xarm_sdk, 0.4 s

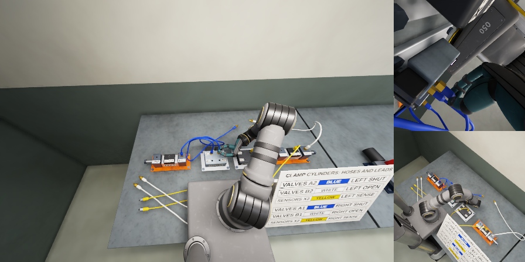R 318 18 941, 14 98 -13, -99 14 -1, 4, tips 12 28 104, 18 46 106, 7 43 104. Base. Camera 12 154 1543, 59 -3 -81, -6 -100 0
arm.set_servo_cartesian([318.4, 17.9, 940.8, -177.1, 82.3, -94.9])
arm.set_gripper_position(42)
arm.move_thumb(12.4, 27.7, 103.8)
arm.move_index(18.1, 45.9, 106.3)
arm.move_middle(6.7, 42.5, 104.4)
base.move(0.0, 0.0, 0.0)

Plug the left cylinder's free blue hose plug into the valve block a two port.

arm.set_servo_cartesian([317.6, 18.0, 933.5, -178.2, 82.1, -96.0])
arm.set_gripper_position(0)
arm.move_thumb(17.6, 65.1, 82.8)
arm.move_index(14.0, 22.0, 94.5)
arm.move_middle(3.7, 26.5, 94.4)
base.move(-0.1, -0.1, 0.0)
